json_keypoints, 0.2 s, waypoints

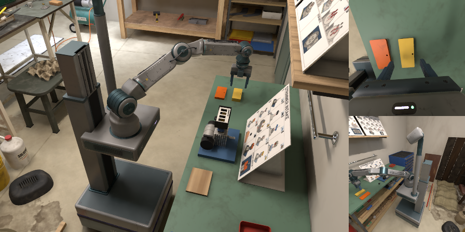R 566 464 87, -1 0 -100, 100 2 -1, 72. Base. Camera 621 -967 987, -23 74 -63, 96 30 0
{"arm": {"points": [567.3, 464.1, 206.6, 520.7, 462.9, 86.9, 612.2, 464.9, 86.3]}, "base": [0.0, 0.0, 0.000]}

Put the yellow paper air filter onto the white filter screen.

{"arm": {"points": [568.2, 469.3, 179.7, 521.9, 468.6, 59.9, 613.4, 470.1, 59.5]}, "base": [0.0, 0.1, 0.001]}
